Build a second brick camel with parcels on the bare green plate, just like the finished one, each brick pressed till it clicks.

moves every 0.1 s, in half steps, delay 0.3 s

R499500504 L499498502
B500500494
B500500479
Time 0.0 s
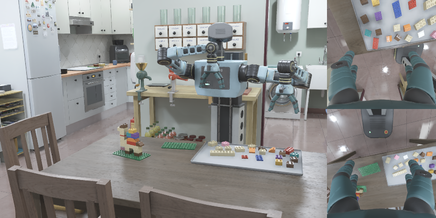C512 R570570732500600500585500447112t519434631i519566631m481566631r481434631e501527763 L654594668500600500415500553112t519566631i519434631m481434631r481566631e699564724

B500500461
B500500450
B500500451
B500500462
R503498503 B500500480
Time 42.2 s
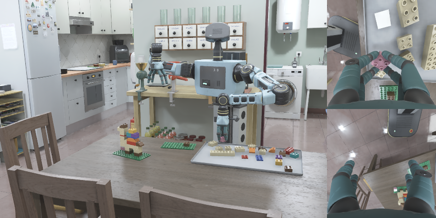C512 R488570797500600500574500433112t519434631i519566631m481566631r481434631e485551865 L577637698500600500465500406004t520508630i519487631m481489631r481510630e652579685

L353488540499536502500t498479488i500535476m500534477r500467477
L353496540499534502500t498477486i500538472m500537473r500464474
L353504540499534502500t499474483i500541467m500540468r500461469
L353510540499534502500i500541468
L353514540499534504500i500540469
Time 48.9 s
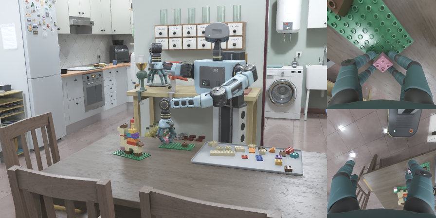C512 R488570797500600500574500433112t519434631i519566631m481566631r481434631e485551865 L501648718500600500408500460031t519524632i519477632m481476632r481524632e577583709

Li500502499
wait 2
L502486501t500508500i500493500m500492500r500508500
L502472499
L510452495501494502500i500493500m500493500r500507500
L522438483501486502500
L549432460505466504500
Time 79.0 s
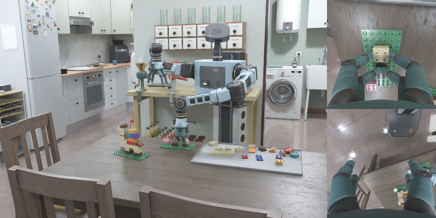C512 R488570798500600500574500433112t519434631i519566631m481566631r481434631e485551865 L524643701502600503468503405024t519519630i519479631m481495626r481504625e596571687

L502508499t500469484i500546470
L502500499
L502498499
hold
hold
hold
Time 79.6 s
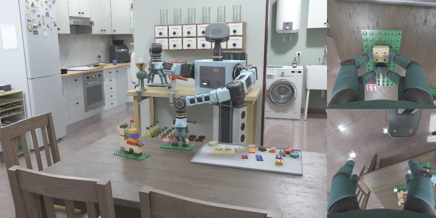C512 R488570797500600500574500433112t519434631i519566631m481566631r481434631e485551865 L524643701503600503468503405024t519519630i519479631m481495626r481504625e596571687

Lt500484494i500527489m500515492r500486492
L502500501t500499500i500499500m500499500r500499500
Lt500502500i500498500m500498500r500502500
Lt500504500i500496500m500496500r500504500
Lt500510500i500492499m500486502r500515502
Lt500512501i500491499m500483504r500518504
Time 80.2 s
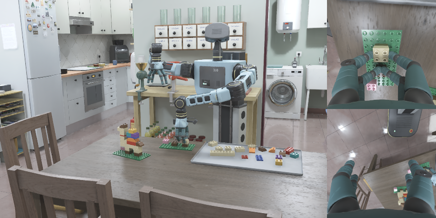C512 R488570797500600500574500433112t519434631i519566631m481566631r481434631e485551865 L524643701502600503468503405027t519520630i519477632m481493626r481505626e597571686

Lt500506501i500495499m500483504r500518504
Li500499500m500488503r500513503
Lr500508502
Lm500496501
Li500501500
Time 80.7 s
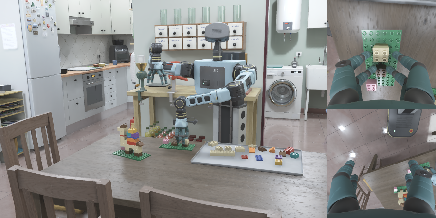C512 R488570797500600500574500433112t519434631i519566631m481566631r481434631e485551865 L524643701502600503468503405046t519531631i519468631m481476630r481523630e597571686

Lm500498500r500502500
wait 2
L502488501
L506474500
L517456499
L537444496
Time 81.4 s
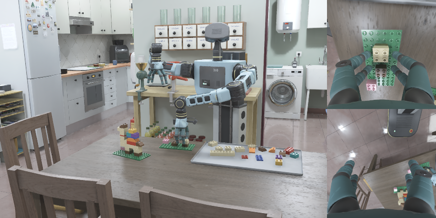C512 R488570797500600500574500433112t519434631i519566631m481566631r481434631e485551865 L524642701502600503468503405044t519530631i519470631m481470631r481530631e597571686

L577444487500498500500
L616452480500496500500
L647466475500494500500
L658476474498494499500
L662484475
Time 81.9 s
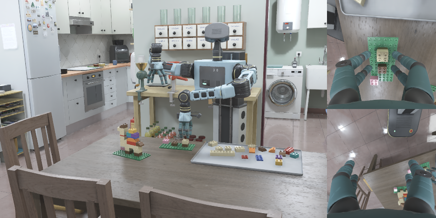C512 R488570797500600500574500433112t519434631i519566631m481566631r481434631e485551865 L534632699501600502469503405044t519530631i519470631m481470631r481530631e608566681

L662488475501496498500e659476505
L662494475501496498500
L662498475501496498500
L663504477499496498500
L663508477499496498500
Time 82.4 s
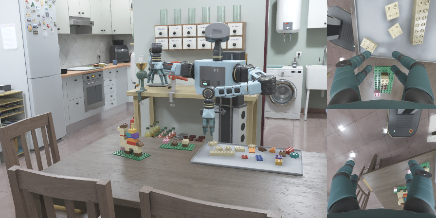C512 R488570797500600500574500433112t519434631i519566631m481566631r481434631e485551865 L564628693500600501472501404044t519530631i519470631m481470631r481530631e635563677

L661512477499494498500
L657516476
L642522479501496498500
L620526483498496499500e577480592
L585532488498496499500e546490562
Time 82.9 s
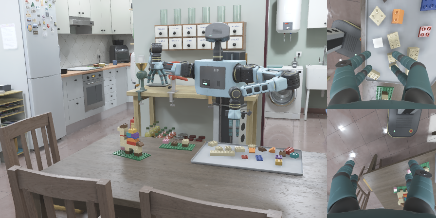C512 R488570797500600500574500433112t519434631i519566631m481566631r481434631e485551865 L598630687500600500476500403044t519530631i519470631m481470631r481530631e670558691

L552536493
L526532497
L511524499
hold
hold
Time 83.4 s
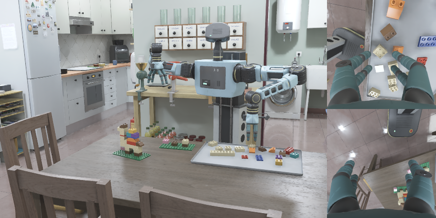C512 R488570797500600500574500433112t519434631i519566631m481566631r481434631e485551865 L618636684499600500478500402044t519530631i519470631m481470631r481530631e686554708

L501500502
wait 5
L499500502
hold
hold
hold
L499502502t500495500i500505500m500505500r500495500
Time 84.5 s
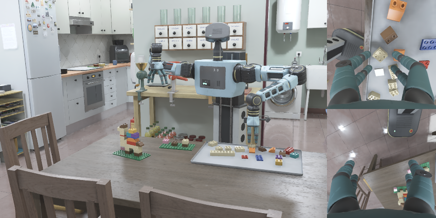C512 R488570797500600500574500433112t519434631i519566631m481566631r481434631e485551865 L619638684500600500478500402044t519530631i519470631m481470631r481530631e686554708

L499506502500498500500
L500516500t500495500i500505500
L500526500t500495500i500505500m500505500r500495500
L502534501t500496500i500505500m500505500r500495500
L502536501t500496499i500506499m500505499r500495499
L501532502t500488496i500519494m500518494r500482494
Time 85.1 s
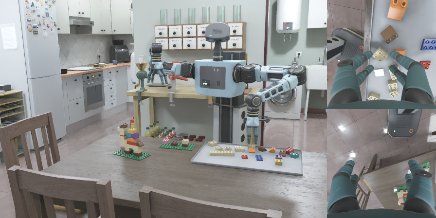C512 R488570797500600500574500433112t519434631i519566631m481566631r481434631e485551865 L619640684500600500479500402035t519525631i519474631m481474631r481526631e685555706

L499524502t500496499i500506499m500506499r500495499
Lt500502501i500498501m500498501r500502501
Li500491503m500492503
L502502501i500491502m500493502r500506502
Li500496501m500497501
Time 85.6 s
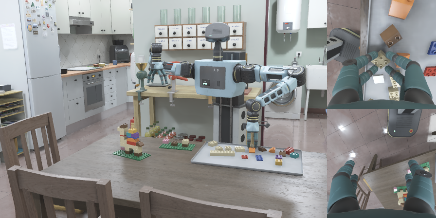C512 R488570797500600500574500433112t519434631i519566631m481566631r481434631e485551865 L619647684500600500479500402012t519515629i519487628m481487628r481514628e683555704

Li500499500
hold
Lt500495500i500505500m500505500r500495500
hold
Lt500495500i500505500m500505500
Lt500495500i500505500m500505500r500495500
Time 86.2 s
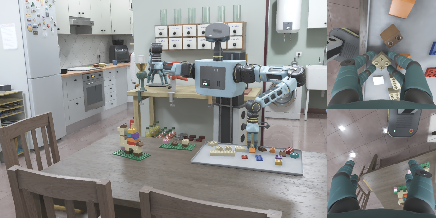C512 R488570797500600500574500433112t519434631i519566631m481566631r481434631e485551865 L619647684500600500479500402026t519521631i519478631m481479631r481521631e683556703

Lt500495500i500505500m500505500r500495500
Lt500495500i500505500m500505500
Lt500495500i500505500m500501500r500495500
Lt500494498i500508497m500509497r500492497
Lt500484491i500525486m500526486r500475486
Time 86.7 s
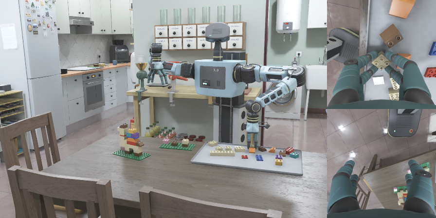C512 R488570797500600500574500433112t519434631i519566631m481566631r481434631e485551865 L619647684500600500479500402011t519513631i519486631m481486631r481514631e683556703

Lt500475484i500538473m500539473r500463474
L501496502t500473482i500541469m500541468r500460470
L501492502t499475484i500539470m500540469
L498480501r500462471
L493464502500502500500
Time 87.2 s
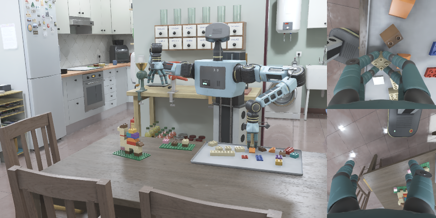C512 R488570797500600500574500433112t519434631i519566631m481566631r481434631e485551865 L619647684500600500479500402003t520508629i519489630m481489630r481510630e683556704

L473448507500508500500
L445440511500518500500
L411440519500528500500
L384444524500532500500
L367452527500534500500
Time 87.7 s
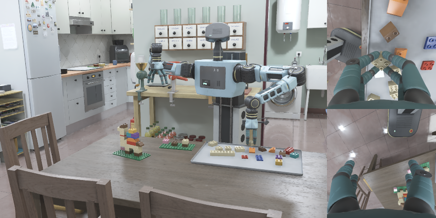C512 R488570797500600500574500433112t519434631i519566631m481566631r481434631e485551865 L615639684500600500475500403003t520508629i519489630m481489630r481510630e683555703

L358460529500534500500
L354466528500534500500e367516413
L354472530502532501500e357510426
L354476530499532502500e348504442
L353482532499532502500
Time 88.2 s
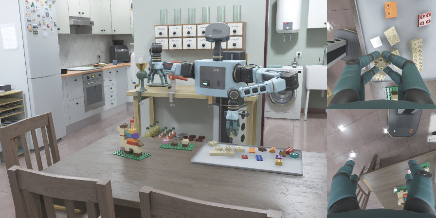C512 R488570797500600500574500433112t519434631i519566631m481566631r481434631e485551865 L587630690501600500452500412003t520508629i519489630m481489630r481510630e661560685

L353486532499532502500
L351490531501532502500
L351496531501532502500
L352502529499532502500
L354512530499534504500
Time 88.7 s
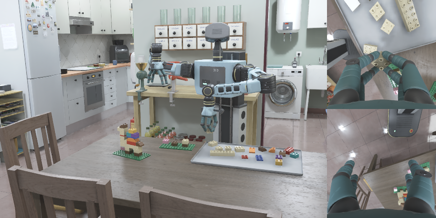C512 R488570797500600500574500433112t519434631i519566631m481566631r481434631e485551865 L555626696501600500432501426003t520508629i519489630m481489630r481510630e628561677

L354520528499534504500
L367532525499534504500t498477485i501539469m501539469r501462470
L392544520499532504500
L425550513499526504500
L459552505499516504500
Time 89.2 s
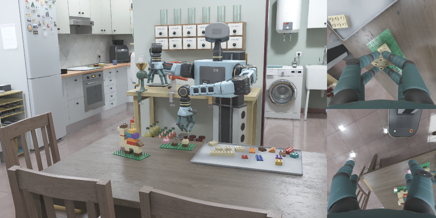C512 R488570797500600500574500433112t519434631i519566631m481566631r481434631e485551865 L526628702502600500418501443003t520508629i519489630m481489630r481510630e602563682

L484546499
L497534497
L502522499
hold
hold
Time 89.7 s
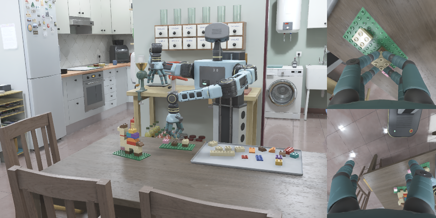C512 R488570797500600500574500433112t519434631i519566631m481566631r481434631e485551865 L513638705501600500410501456003t519509629i519489630m481489630r481510630e587568692

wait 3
L502498499
L505498497
hold
Lt499477486i501539470m501539469r501462470
hold
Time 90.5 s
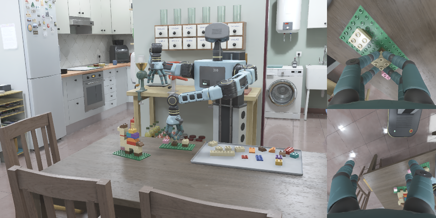C512 R488570797500600500574500433112t519434631i519566631m481566631r481434631e485551865 L513640705500600500410500456003t519509629i519489630m481489630r481510630e587570692

hold
L502506501502502501500
L500512500502504499500
L502512501502504499500
L502508501
L502504499
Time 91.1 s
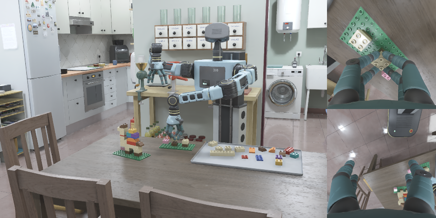C512 R488570797500600500574500433112t519434631i519566631m481566631r481434631e485551865 L513640705500600500410500456003t519508629i519489630m481489630r481510630e587570692

hold
L504500499
Lt498477487i501539470m501539469r501462470
L506500502i501539470m501539469r501462470
L503500503i501539470m501539469r501462470
L501500502i501539469m501539468r501462470
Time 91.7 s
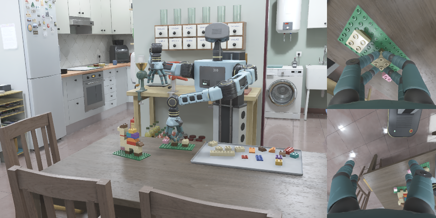C512 R488570797500600500574500433112t519434631i519566631m481566631r481434631e485551865 L513642704501600501410501457003t519509629i519489630m481489630r481510630e587571693

L498500501i501539469m501539468r501462470
L500500500i501539470m501539469r501462470
L502502499i501539470m501539469r501462470
L504506499i501539470m501539469r501462470
L504510499i501539470m501539469r501462470
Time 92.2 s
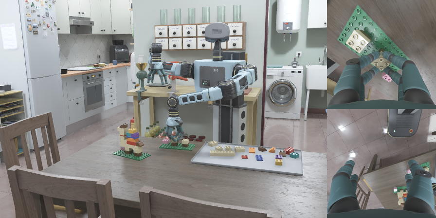C512 R488570797500600500574500433112t519434631i519566631m481566631r481434631e485551865 L513642705501600501410501457003t519509629i519490630m481490630r481510630e587571693

L504514499i501539470m501539469r501462470
L504516499i501538470m501539469r501462470
L502514499i501538470m501539469r501462470
L504514499i501538470m501539469r501462470
Li501538470m501539469r501462470
Li501538470m501539469r501462470
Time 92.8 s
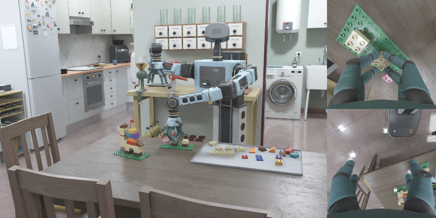C512 R488570797500600500574500433112t519434631i519566631m481566631r481434631e485551865 L513643705500600501410501457003t519509629i519490630m481490630r481510630e587571693

L502508499t499475484i500538471m500538471r500462471
L504500499
hold
hold
hold
hold
